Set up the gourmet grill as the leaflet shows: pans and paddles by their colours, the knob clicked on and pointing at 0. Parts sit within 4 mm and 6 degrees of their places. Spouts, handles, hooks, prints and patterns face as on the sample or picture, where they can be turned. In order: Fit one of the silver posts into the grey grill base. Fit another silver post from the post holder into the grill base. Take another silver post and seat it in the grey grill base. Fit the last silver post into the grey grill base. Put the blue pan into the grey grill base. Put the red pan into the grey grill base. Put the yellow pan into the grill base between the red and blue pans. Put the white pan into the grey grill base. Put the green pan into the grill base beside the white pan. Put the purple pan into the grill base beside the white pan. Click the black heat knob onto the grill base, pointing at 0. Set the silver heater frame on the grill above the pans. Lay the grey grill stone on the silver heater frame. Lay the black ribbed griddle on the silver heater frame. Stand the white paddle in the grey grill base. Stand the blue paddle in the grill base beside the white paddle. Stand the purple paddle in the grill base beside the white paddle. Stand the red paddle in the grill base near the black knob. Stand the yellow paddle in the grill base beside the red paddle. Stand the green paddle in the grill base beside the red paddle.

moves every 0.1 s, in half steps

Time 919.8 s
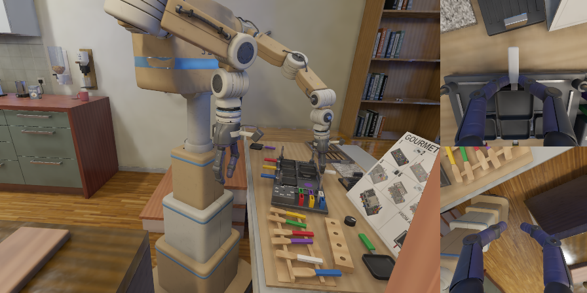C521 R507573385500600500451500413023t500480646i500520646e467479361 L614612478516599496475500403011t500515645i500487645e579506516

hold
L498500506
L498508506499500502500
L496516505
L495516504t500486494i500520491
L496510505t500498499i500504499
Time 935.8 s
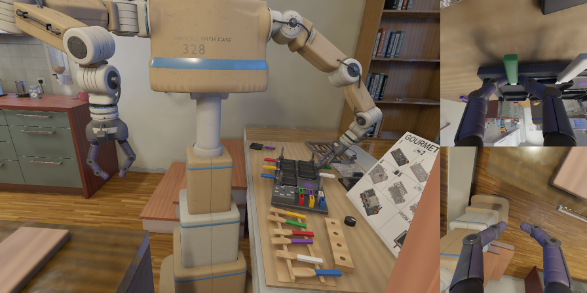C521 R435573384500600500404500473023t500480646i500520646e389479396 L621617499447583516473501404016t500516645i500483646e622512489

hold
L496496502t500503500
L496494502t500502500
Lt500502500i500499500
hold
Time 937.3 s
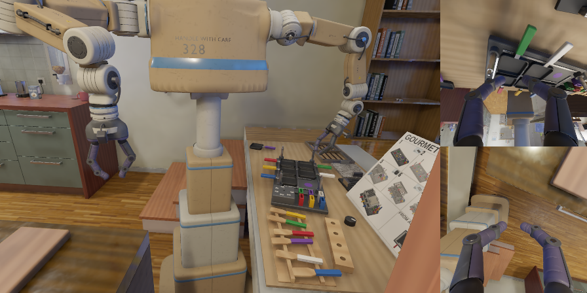C521 R435573384500600500404500473023t500480646i500520646e389479396 L618598504453588494515502401028t500523646i500478646e631481502

L475462536499460494500
L473470542500460493500
L474478545500460493500
L472484547500460493500
L471488546502462494500
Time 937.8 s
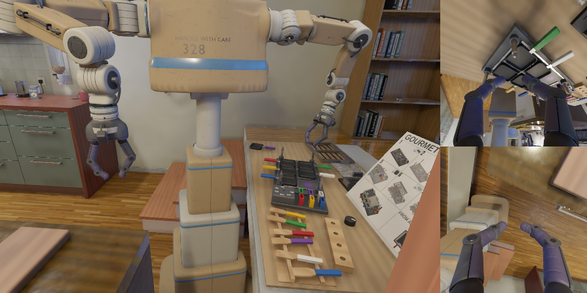C521 R435573384500600500404500473023t500480646i500520646e389479396 L612592514463591480549501413028t500523646i500478646e632477502

L468492546502462494500
L468494546503462492500
L470496547505462494500
L471498546504462495500
L469498544504462495500
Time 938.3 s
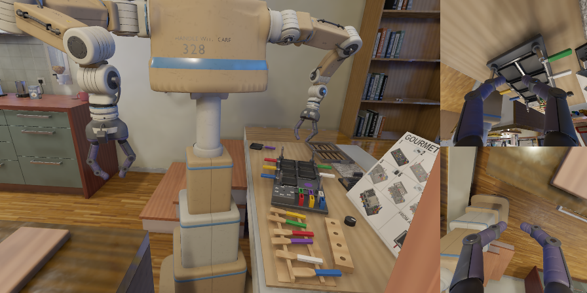C521 R435573384500600500404500473023t500480646i500520646e389479396 L605591525476593473576501435028t500523646i500478646e629482511

L469498544506462495500e484526531
L468498546506462495500e483528530
L470498543505464496500e482526531
L470498547505462496500
L469498544505462496500
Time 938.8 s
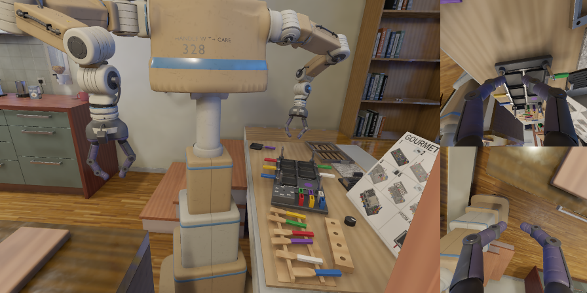C521 R435573384500600500404500473023t500480646i500520646e389479396 L598591537489595472594500465028t500523646i500478646e624489520

L469498544507462498500
L471498546508462499500
L471498546508462499500
L469498544507462498500
L469498544507464498500
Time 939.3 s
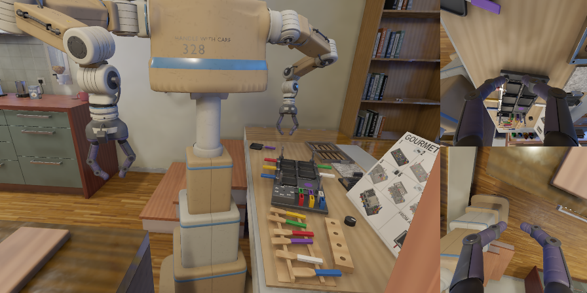C521 R435573384500600500404500473023t500480646i500520646e389479396 L590591548499597477600500499028t500523646i500478646e617493530

L472498544508464499500
L472498544507462500500
L472498544507462500500
L472498544507462500500
L470500543509462502500
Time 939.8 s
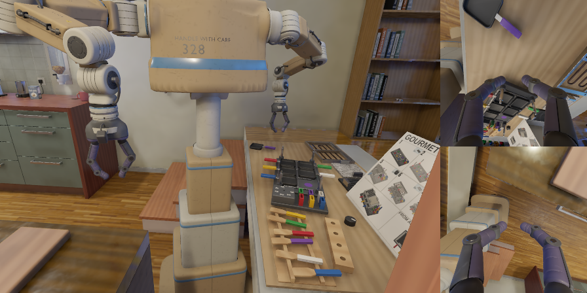C521 R434573384500600500404500473023t500480646i500520646e389479396 L583591560505599484595500533028t500523646i500478646e610495538

L470502543508462503500
L473506542508462503500
L474512541508462503500
L476518539506464505500
L477524538506462505500e476524509
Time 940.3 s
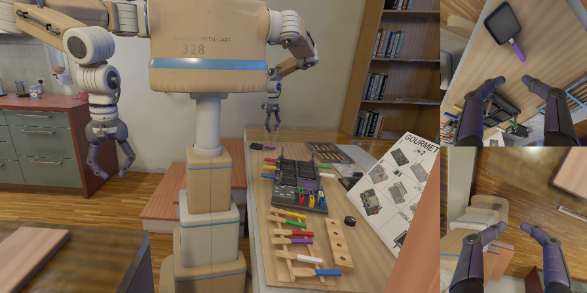C521 R434573384500600500404500473023t500480646i500520646e389479396 L577595570506600492578500563028t500523646i500478646e603496543

L479528534506462505500e478530503
L482536527506462505500e481534498
L486540522506462505500e484528498
L489544514505462506500e487524498
L492544511505464506500e487520498
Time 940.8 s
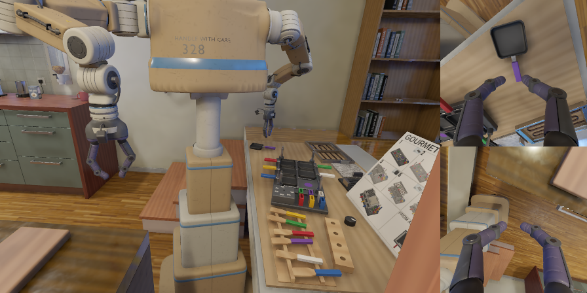C521 R434573384500600500404500473023t500480646i500520646e389479396 L573606576503600498552500586028t500523646i500478646e597504544

L496542505504468505500e491518496
L498534503504472505500
L500520503
L499506502502494501500
L500498500
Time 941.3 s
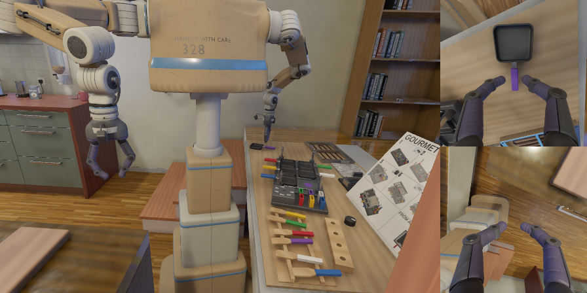C521 R434573384500600500404500473023t500480646i500520646e389479396 L572612577500600500537500593028t500523646i500478646e595507543

hold
L499500502
L500512503
L502526504
L502536504
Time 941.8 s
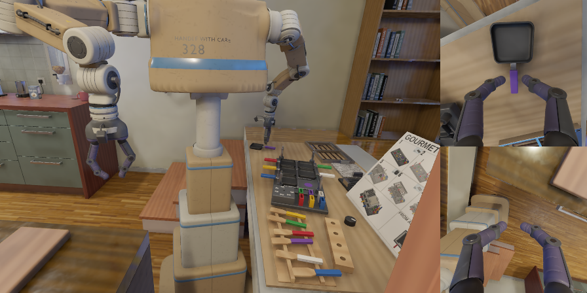C521 R434573384500600500404500473023t500480646i500520646e389479396 L573616578500600500537500593028t500523646i500478646e593508543

L500540503
L499534502502500501500
L499522502t500495500i500505500
L500510500500500500500t500498500i500503499
L500504500t500491497i500514495
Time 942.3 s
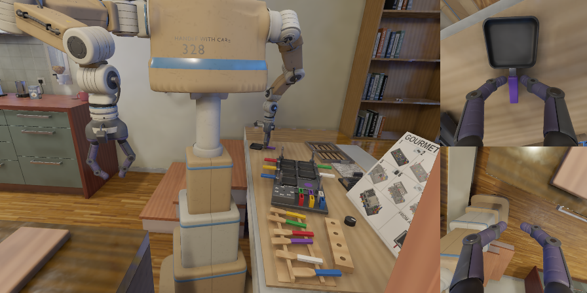C521 R434573384500600500404500473023t500480646i500520646e389479396 L573623578500600500537500593021t500519645i500481646e588513543

Lt500496500i500504500
Lt500498501
L499498502t500497499i500506499
Lt500487494i500520490
L499496502t500479489i500531482
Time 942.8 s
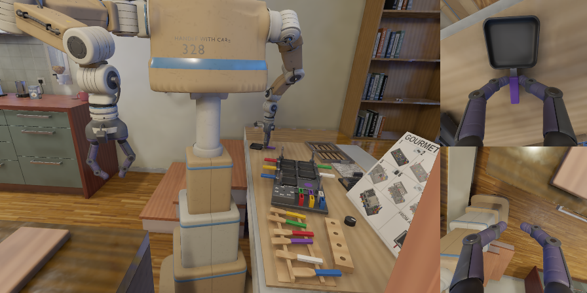C521 R434573384500600500404500473023t500480646i500520646e389479396 L573623578500600500537500593012t500515644i500487645e588513543

L500480500i500529483
L500458500t500479490i500530484
L501428496
L504404488499498502500e564450488
L508400469e573458470
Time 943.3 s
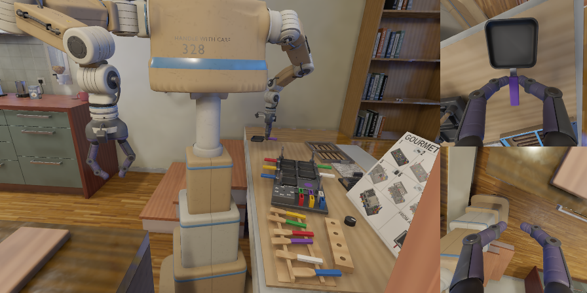C521 R434573384500600500404500473023t500480646i500520646e389479396 L573606576499600501537499593011t500514644i500487645e598505542

L514406448500498503500e576468455
L522426424500496503500e578470443
L528452406
L530474397499498502500
L531490393498498503500
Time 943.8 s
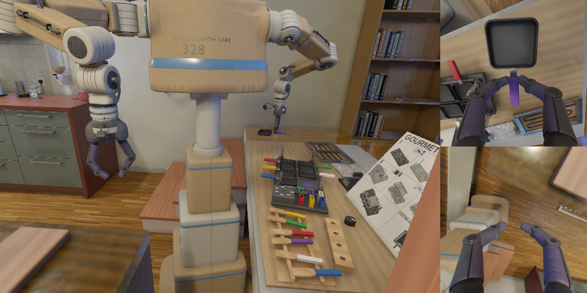C521 R435573384500600500404500473023t500480646i500520646e389479396 L580593554498600502534499594011t500514644i500487645e617496528

L532498391498496503500
L531498393
L529498392499498502500
L531498393499498502500
L529498394500498503500
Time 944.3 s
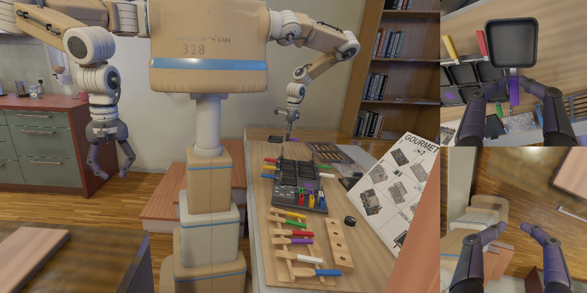C521 R435573384500600500404500473023t500480646i500520646e389479396 L589593525497600502532499595011t500514644i500487645e628486511

L530498390499498504500
L529498394499496504500
L529498394
L530496397
L529496394502498501500
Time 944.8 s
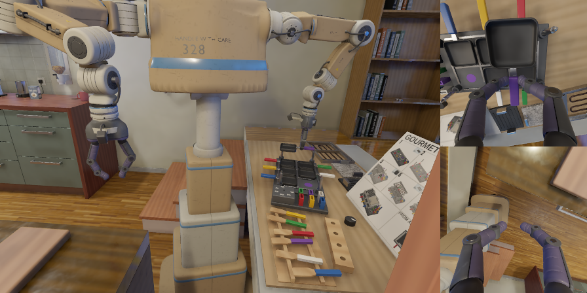C521 R435573384500600500404500473023t500480646i500520646e389479396 L597593496495600501530500595011t500514644i500487645e632475501

L531496393
L531498396502498501500
L531502398500498503500t500480491i500531483
L530510400502496501500
L529530409502498501500
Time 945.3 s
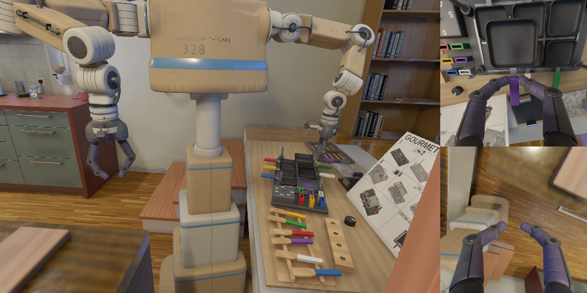C521 R435573384500600500404500473023t500480646i500520646e389479396 L606595467493600501527501596011t500515645i500487645e632482498

L523550420502498501500
L512562447502498501500
L506562472
L503548490
L500530497
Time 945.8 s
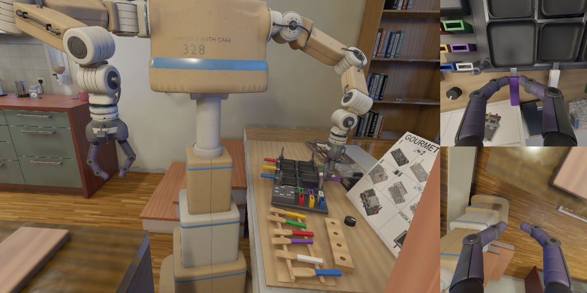C521 R435573384500600500404500473023t500480646i500520646e389479396 L609610457492600502526500597011t500515645i500487645e627502494

L499514502
L498506503500498500500
hold
hold
hold
L498502503500502500500
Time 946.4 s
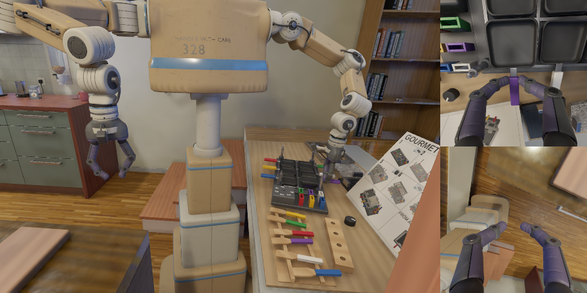C521 R435573384500600500404500473023t500480646i500520646e389479396 L609612457492600502525500597011t500515645i500487645e626504494

L498508503503502500500
L498514503
L498518503t500484493i500524488
L498514503t500495498i500509497
L497508500t500501500i500499500
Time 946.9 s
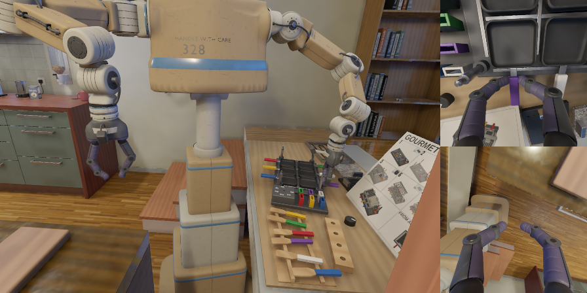C521 R435573384500600500404500473023t500480646i500520646e389479396 L609616457492600504526499596013t500516645i500486645e625508493

Lt500503500i500497500
L499500502t500503500i500497500
L499498502
L499496502i500498500
Lt500502501i500497501
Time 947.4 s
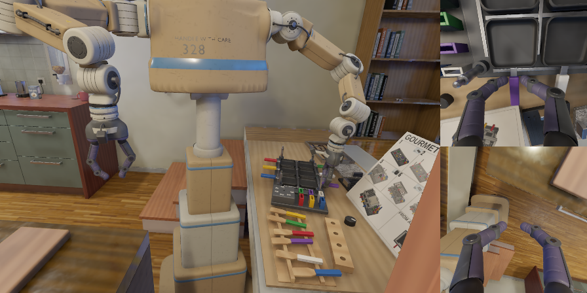C521 R435573384500600500404500473023t500480646i500520646e389479396 L609616457492600504526499597020t500519645i500483645e625508493

Li500496501
Lt500502501
hold
L498494503t500501500i500498501
L498480503500502500500t500501500
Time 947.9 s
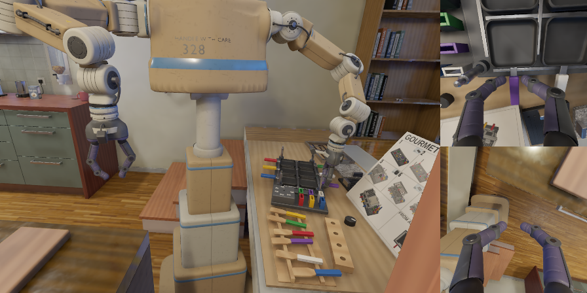C521 R435573384500600500404500473023t500480646i500520646e389479396 L609616457492600504526499596026t500522646i500479647e625508493

L498464496500506500500i500499500
L500456470498516499500
L502456444498530496500t500506500i500495500
L504468425498536496500t500509500i500491500
L505482416498538496500
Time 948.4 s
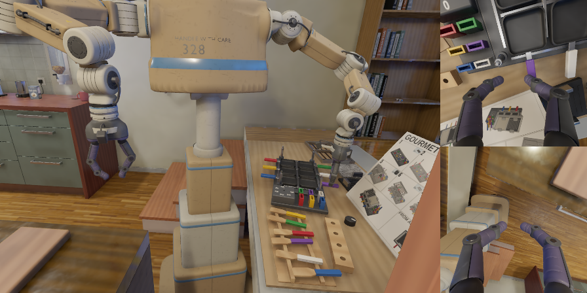C521 R435573384500600500404500473023t500480646i500520646e389479396 L610607444495600503547499588039t500529646i500473647e626507487

L504492415498536496500
L504494415498538496500
L504498415497538498500
L503502417495536496500
L504506418495536496500
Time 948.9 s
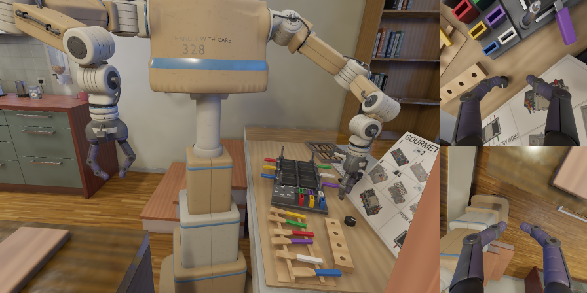C521 R435573384500600500404500473023t500480646i500520646e389479396 L612607421498600502574500568044t500531646i500470647e619513469

L505512424495536496500
L502520441497530498500
L501524466497520498500
L501516488497510498500
L500504500
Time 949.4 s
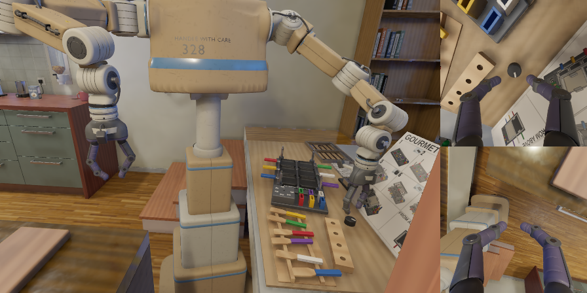C521 R434573384500600500404500473023t500480646i500520646e389479396 L613612410499600500586500552045t500531646i500470647e612515457

hold
hold
L500510503500502500500
L502524504
L499534504500502497500
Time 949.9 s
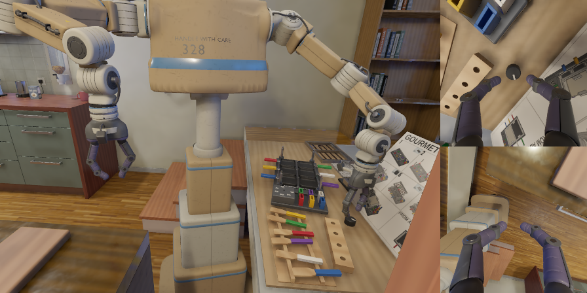C521 R434573384500600500404500473023t500480646i500520646e389479396 L613616410500600500586500551045t500531646i500470647e611516456

L499538504
L500530503
L498518503500500500500t500494500i500506500
L496508502t500497499i500504499
L499500502t500489497i500516496
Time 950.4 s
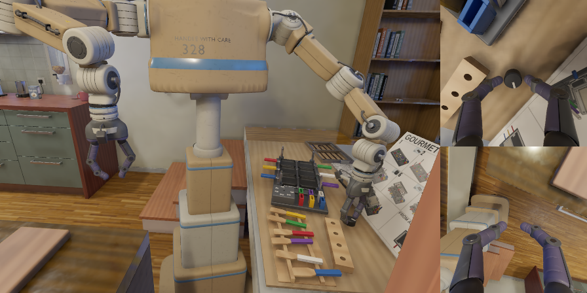C521 R434573384500600500404500473023t500480646i500520646e389479396 L613622410500600500586499550036t500527646i500474646e606519453

L499498502t500495500i500505500
Li500503501
Lt500494499i500509498
Lt500485494i500524490
L498494503t500479490i500532484
L498480503500498500500t500480492i500530486
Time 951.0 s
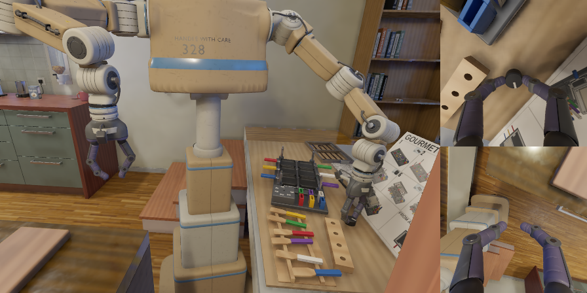C521 R434573384500600500404500473023t500480646i500520646e389479396 L613622410500600500586499551026t500522645i500479645e606519453

L496460505500494500500t500477491i500533485
L486436512499486502500i500533484
L469418522499478502500
L446422535500474500500
L428442543500472500500e521488526
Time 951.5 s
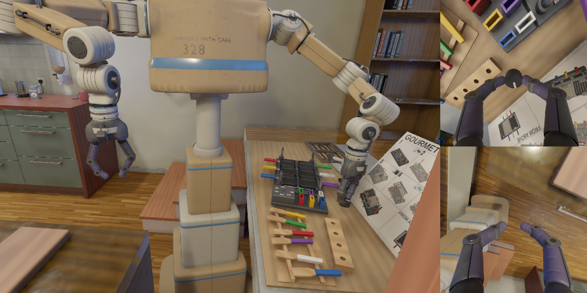C521 R434573384500600500404500473023t500480646i500520646e389479396 L605606415501600499577500564026t500522645i500479645e615515463

L414464551502472501500e515486514
L405482556502472501500e507488500
L404494558502472501500e499496492
L404498558500472503500e492504487
L406500555500472503500e486508479
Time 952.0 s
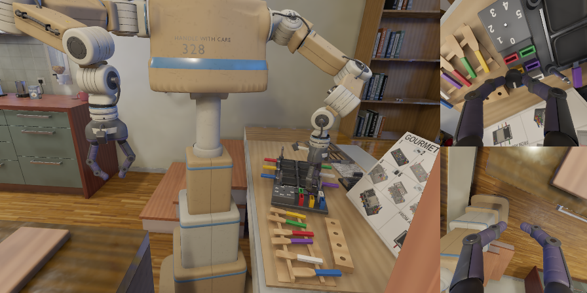C521 R434573384500600500404500473023t500480646i500520646e389479396 L581602429501600499558500581026t500522645i500479645e617513464

L408500556500472503500e480506467
L420502547502476501500e476506462
L438504539502480501500e474512471
L457506528502486501500
L477508518502492501500
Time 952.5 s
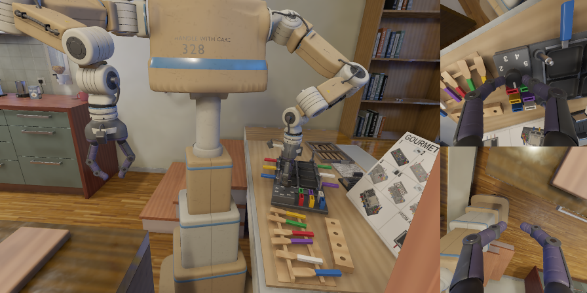C521 R434573384500600500404500473023t500480646i500520646e389479396 L564604438500600500543500590026t500522645i500479645e611516457

L490506507
L498504503
hold
hold
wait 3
L502498501
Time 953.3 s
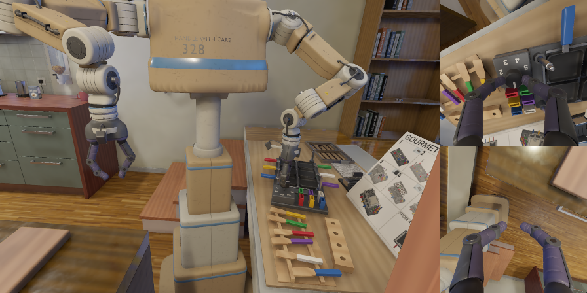C521 R434573384500600500404500473023t500480646i500520646e389479396 L564605439500600500542500591026t500522645i500479645e610517458

hold
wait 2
L500500503
L500502503500502500500
L500508503
L499512502500502500500
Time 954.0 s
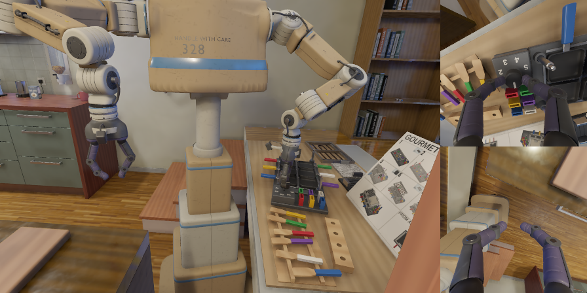C521 R434573384500600500404500473023t500480646i500520646e389479396 L564606439500600500543500590026t500522645i500479645e610518458

L499516502
L499518502
L500518503
L500516503
L500512503t500478491i500532485
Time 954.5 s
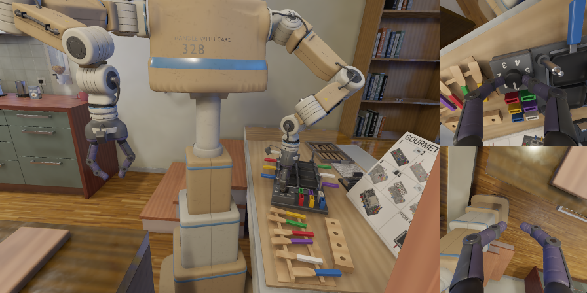C521 R434573384500600500404500473023t500480646i500520646e389479396 L564610438500600500543500590026t500522645i500479645e610519459

hold
L500512503
L500514503i500533485
L500514503
L502514504
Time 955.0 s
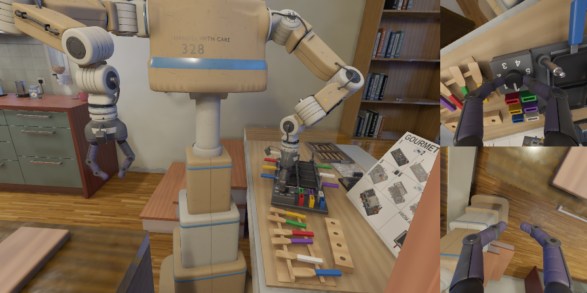C521 R434573384500600500404500473023t500480646i500520646e389479396 L564611438500600500543500590026t500522645i500480644e609519459

L502516504
L502514504
L502506504
L502498504
L502494504
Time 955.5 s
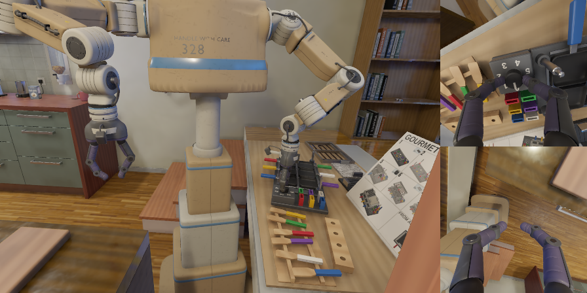C521 R434573384500600500404500473023t500480646i500520646e389479396 L564611439500600500543500590026t500522645i500479645e609519459

L500492503
L500492503
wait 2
L502496501t500488496i500518494
Lt500501500i500501500
Lt500502500i500498500
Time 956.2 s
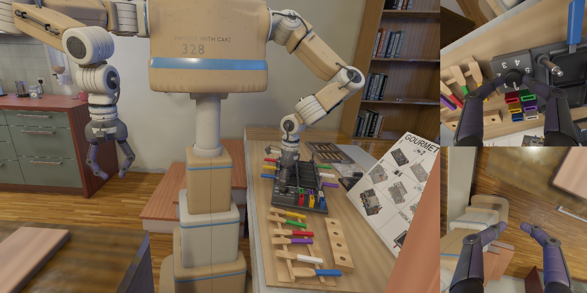C521 R434573384500600500404500473023t500480646i500520646e389479396 L564610439500600500543500590029t500524645i500478646e610519459

L500498503t500504500i500496500
hold
hold
L499480502t500501500i500498500
L499458502t500502500i500498500
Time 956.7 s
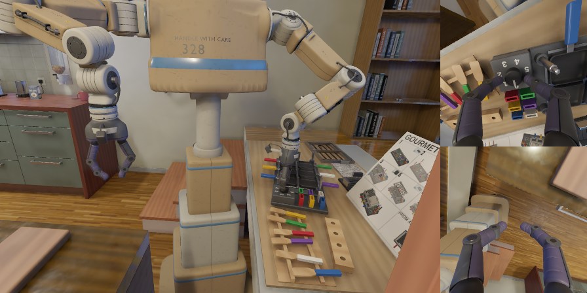C521 R434573384500600500404500473023t500480646i500520646e389479396 L564608439500600500543500590036t500527645i500474646e610519459

L499428502i500498500e509460462
L499410502i500498500e512436441
L502420501501500498500t500501501e509436444
L503442502e503450460
L502470504e500472477
